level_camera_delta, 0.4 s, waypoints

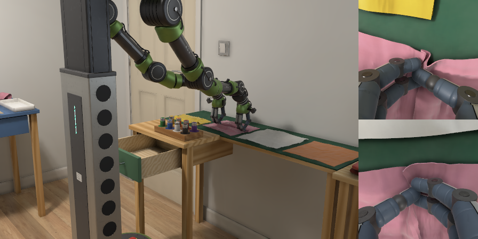R 336 542 1985, -1 100 0, -78 -1 -62, 0, tips 0 -6 140, 12 0 142, -12 -1 144. L 221 541 2128, 0 100 -1, 75 1 66, 0, tips 0 1 138, 12 -5 143, -12 0 143. Base. Camera 1337, 0 24 97, 100 0 0

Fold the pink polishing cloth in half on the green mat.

R502492502499500500500t500517490i500488493m500480489 L499492501500500500500t500485492i500515493m500515492 B500500500
